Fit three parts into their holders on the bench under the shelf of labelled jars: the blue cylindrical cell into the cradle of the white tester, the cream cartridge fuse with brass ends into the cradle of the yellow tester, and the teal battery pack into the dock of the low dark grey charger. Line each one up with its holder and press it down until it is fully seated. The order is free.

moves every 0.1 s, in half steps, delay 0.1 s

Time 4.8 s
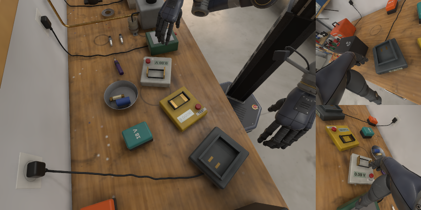C564 R515620395500600500451500413096t515488623i521606624m504606625r487607622l472604602e557625458 L583618290500600500549500587096t515512623i521394624m504394625r487393622l472396602e667595297

hold
hold
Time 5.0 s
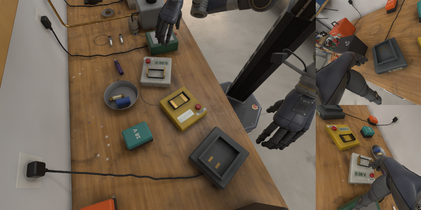C564 R515620395500600500451500413096t515488623i521606624m504606625r487607622l472604602e556627458 L582618290500600500549500587096t515512623i521394624m504394625r487393622l472396602e667597297

hold
R502500500
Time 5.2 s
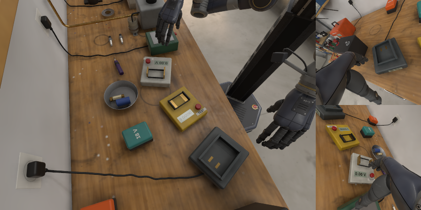C564 R515620395500600500451500413096t515488623i521606624m504606625r487607622l472604602e556627458 L583618290500600500549500587096t515512623i521394624m504394625r487393622l472396602e667597297

R502500498t500503501i500497501m500497500r500497500l500498501 L504500500
R498502486500496502500t500505501i500495501m500495500r500495500l500497502 L512500502
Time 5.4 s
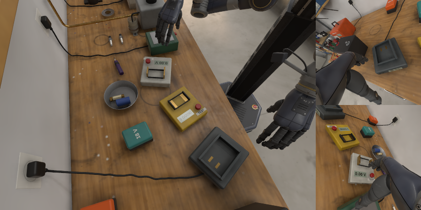C564 R515620395500600500451500413096t515488623i521606624m504606625r487607622l472604602e556627458 L583618290500600500549500587096t515512623i521394624m504394625r487393622l472396602e667597297

R493502472502492506500m500495500r500495500 L522498503
R486506447504486508500t500505500i500496500m500495500r500495500 L536496503
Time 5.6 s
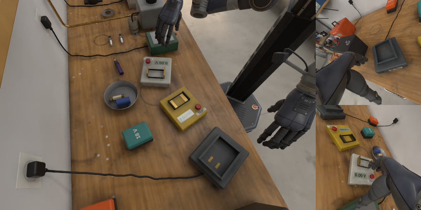C564 R514621393499600500452500412095t515492624i521601625m504603625r488603622l472602603e556627457 L584619290500600500549500587096t515512623i521394624m504394625r487393622l472396602e668598296

R479510423506480512500t500509502i500496501m500498500l500497502 L548494506
R475512407505476516500t500502500i500498500m500498500l500498501e460484455 L558494506
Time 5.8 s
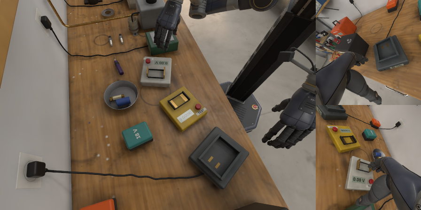C564 R512622386496600502458500409090t515494624i521599625m504600625r488600622l472601604e553626454 L588618291500600500549500587096t515512623i521394624m504394625r487393622l472396602e670598295

R471514397505472518500l500498501e460482449 L564496506
R470514395505472518500e462482441 L568496506
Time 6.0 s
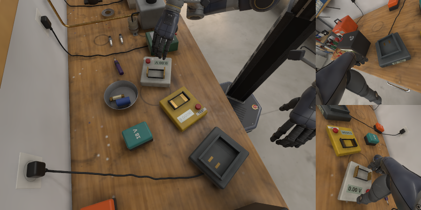C564 R508624375489599504467500406086t515498625i521597626m504599625r488599622l472599605e549625449 L595618291500600500549500587096t515512623i521394624m504394625r487393622l472396602e675600294

R470512395503472518500m500499500e466482437 L566492506e555496486
R470510395501472520500e468482435 L562494506e557480486
